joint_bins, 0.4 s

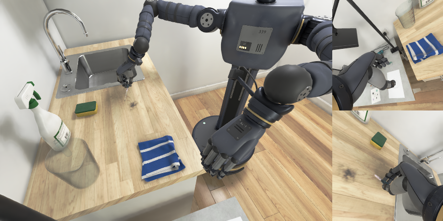R joints 19 97 -32 117 52 -71 89, 433 -529 960, 0 0 -100, 59 -81 0, 7, tips 15 34 125, 22 57 126, 4 56 125, -13 50 121, -28 52 109. L joints 94 10 -79 48 82 -65 5, 725 15 1090, 0 0 -100, -83 56 0, 55, tips 15 -12 125, 21 -82 125, 4 -82 126, -12 -83 122, -28 -84 110. Torso joints 697. Camera 972 12 1482, -61 -36 -71, -46 89 -5

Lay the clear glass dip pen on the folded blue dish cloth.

141 90 155 126 120 79 106 0 128 128 128 128 128 128 128 128 128 128 128 128 128 128 128 128 128 128 127 128 128 127 147 128 128 128 128 128 128 128 128 128 128 128 128 128 128 128 128
